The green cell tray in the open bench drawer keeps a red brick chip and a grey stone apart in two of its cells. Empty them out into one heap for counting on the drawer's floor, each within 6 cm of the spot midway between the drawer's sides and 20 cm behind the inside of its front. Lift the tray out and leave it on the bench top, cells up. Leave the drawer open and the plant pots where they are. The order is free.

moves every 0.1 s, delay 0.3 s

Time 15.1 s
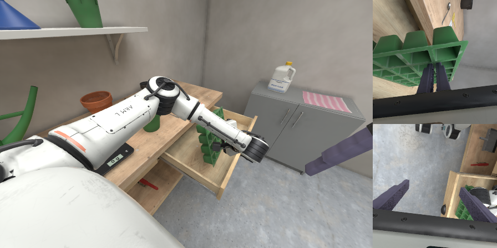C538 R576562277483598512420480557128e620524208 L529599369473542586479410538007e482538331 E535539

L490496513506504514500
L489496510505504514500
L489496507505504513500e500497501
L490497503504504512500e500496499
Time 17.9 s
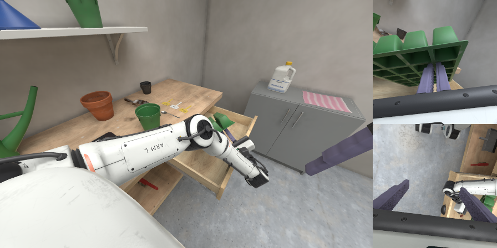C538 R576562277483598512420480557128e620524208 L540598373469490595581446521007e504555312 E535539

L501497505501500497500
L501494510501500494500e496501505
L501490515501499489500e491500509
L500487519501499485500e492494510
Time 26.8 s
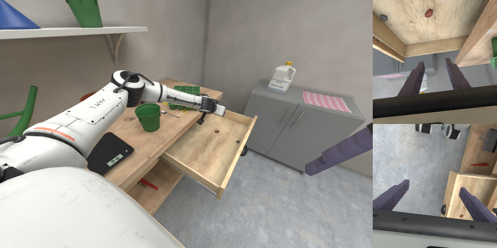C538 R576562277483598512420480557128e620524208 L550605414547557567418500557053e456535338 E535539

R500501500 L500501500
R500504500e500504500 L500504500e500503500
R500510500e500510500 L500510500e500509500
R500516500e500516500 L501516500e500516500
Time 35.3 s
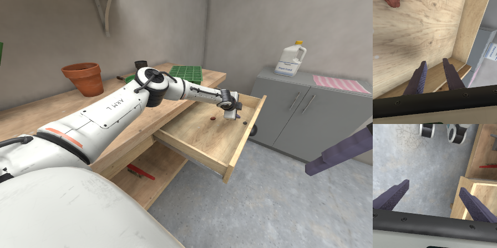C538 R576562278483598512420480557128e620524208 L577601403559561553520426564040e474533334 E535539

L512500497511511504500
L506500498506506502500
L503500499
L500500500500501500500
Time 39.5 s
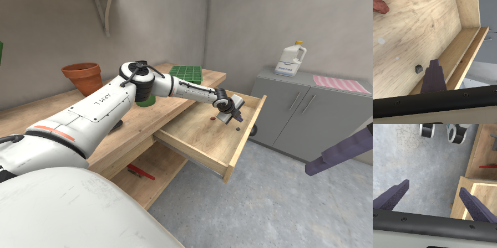C538 R576562278483598512420480557128e620524208 L573602388562568538558427536000e465531337 E535539

L496503495478479493500
L494502494476477492500e498499500
L492502493474476492500e497497500
L493501493474476492500
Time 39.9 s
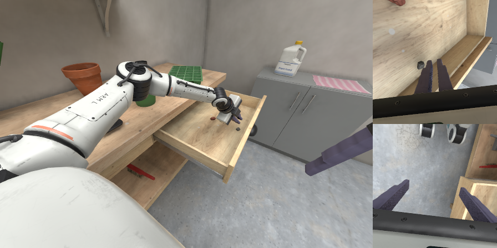C538 R576562278483598512420480557128e620524208 L570602386560571536547432556023e463530337 E535539

L494501493475476491500
L494502493475476492500
L495501494477478493500
L495501494480481494500
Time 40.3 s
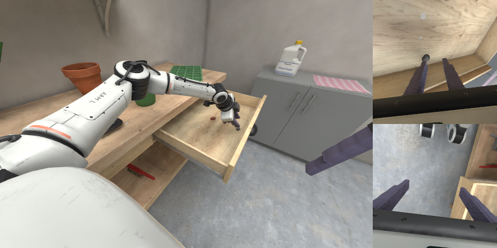C538 R576562278483598512420480557128e620524208 L568602383557576529512457589039e461530337 E535539

L497501495486487495500
L498501497491492497500
L499500499495496498500
hold
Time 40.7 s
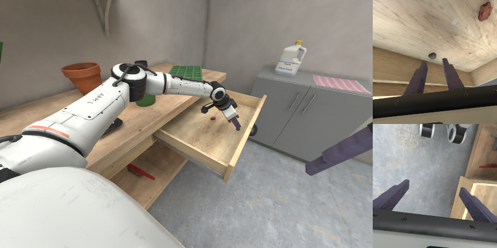C538 R576562278483598512420480557128e620524208 L565603381558579522476491597039e459531338 E535539

L500500500500500500500
hold
hold
L504504501
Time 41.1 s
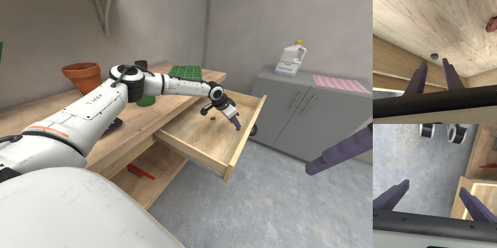C538 R576562278483598512420480557128e620524208 L565603380559578520468500595039e458532338 E535539

L508510503
L512516504
L513518505
L512516505e517509496
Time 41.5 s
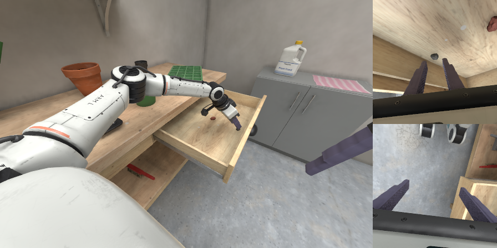C538 R576562278483598512420480557128e620524208 L566604380559579519468500595039e459533338 E535539

L509512504
L505506502
hold
hold
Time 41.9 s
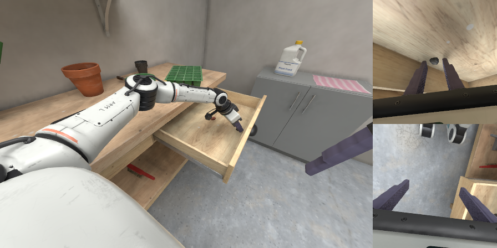C538 R576562278483598512420480557128e620524208 L571611382559579519468500595039e466538337 E535539

hold
L500500500500500500461
hold
hold
hold
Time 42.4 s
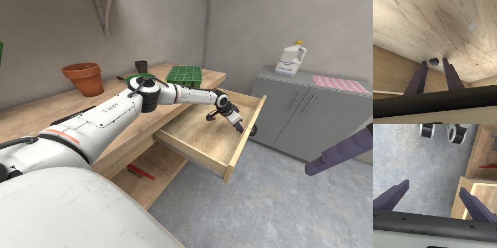C538 R576562277483598512420480557128e620524208 L572613383559579520468500595039e468540336 E535539

hold
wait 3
L497491502
L492483504500498500500
L484482508500494500500
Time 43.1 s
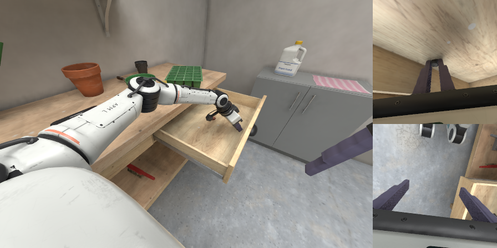C538 R576562278483598512420480557128e620524208 L572613383559579520468500595017e468540336 E535539

L478486511500490500500
L474492513500487500500
L471497514500485500500
L471500515500483500500e487483500
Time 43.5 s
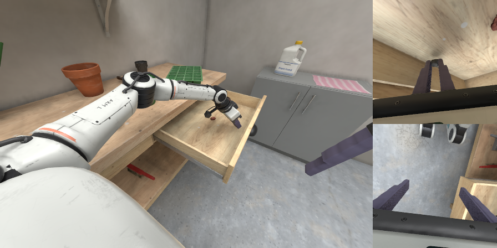C538 R576562278483598512420480557128e620524208 L568607384558579522464500593017e464535337 E535539

L471500515499483501500e491484499
L470500515499483501500e487493500
L470500515500483500500e486498501
L471501514500484500500
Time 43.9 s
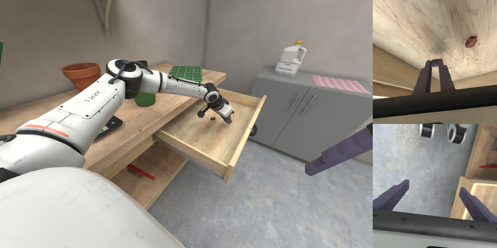C538 R576562277483598512420480557128e620524208 L556605391552578535444500583017e456528338 E535539

L473503512500486500500
L479510510500490500500
L486516507500495500500e493513502
L491517504500498501500e495515502
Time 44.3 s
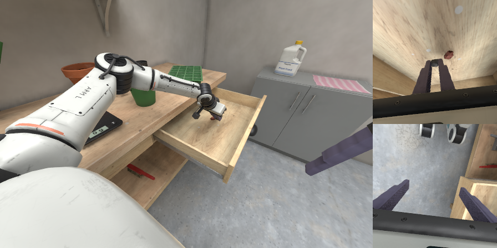C538 R576562278483598512420480557128e620524208 L543605397541578546425500566017e450525338 E535539

L495513502500499500500
L499506501
hold
hold
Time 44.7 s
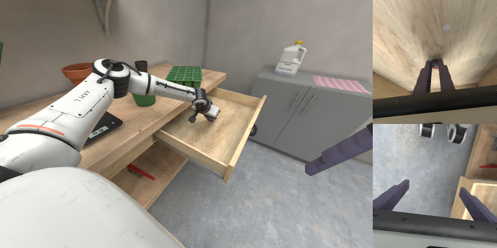C538 R576562278483598512420480557128e620524208 L535611400536579550419500558017e447530338 E535539

hold
L500500499500500500533
hold
hold
hold
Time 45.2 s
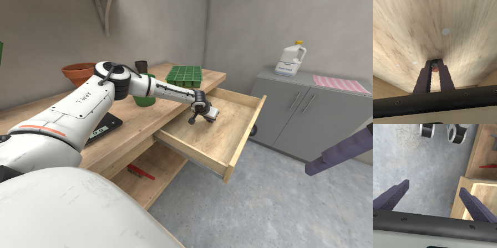C538 R576562278483598512420480557128e620524208 L535612400536579550419500558017e447531339 E535539

hold
hold
hold
hold
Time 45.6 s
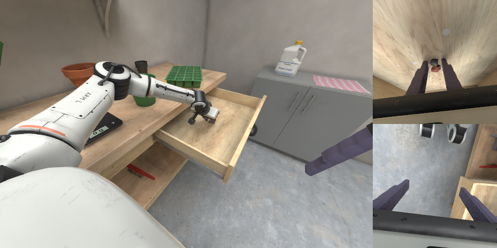C538 R576562278483598512420480557128e620524208 L535612400536579550419500558044e447531339 E535539

L500496500
L499490498
L497479494
L496468491
L496460488e487479496
